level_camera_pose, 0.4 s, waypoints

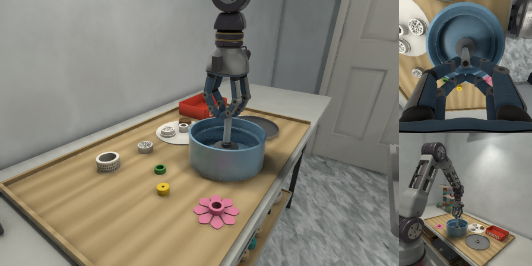R 64 206 540, 0 100 0, 79 0 -61, 13, tips 19 -14 147, 18 15 147, -18 6 144, -18 -7 144. Base. Camera 362, 1 44 90, 100 -1 0
R516552385500600500579500439013t500500500i500500500m500500500r500500500 B500500500

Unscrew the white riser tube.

R516552385500600500579500439023t500495500i500506500m500507501r500493501
